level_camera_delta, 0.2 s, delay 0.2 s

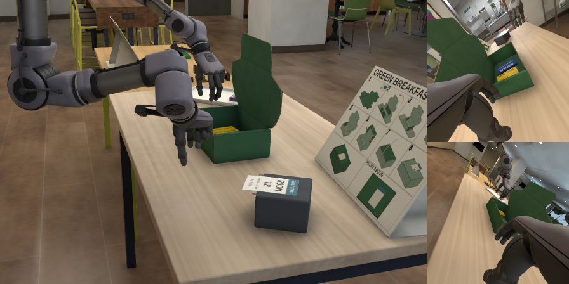R -52 441 1105, 5 98 17, 26 -18 95, 62, tips 15 8 125, 24 85 126, 5 85 126, -11 40 66, -27 37 59. L -16 445 1625, -1 100 0, -59 0 81, 57, tips 15 -11 125, 24 -83 125, 5 -83 125, -11 -40 66, -27 -38 60. Base. Camera 1345, 0 35 94, 100 -1 0

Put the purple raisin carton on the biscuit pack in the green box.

R500500500500500500501t501500500i500500500m500500500r500500500l500500500 L526522592500478500499t500500500i500501500m500500500r500500500l500501500 B500500500
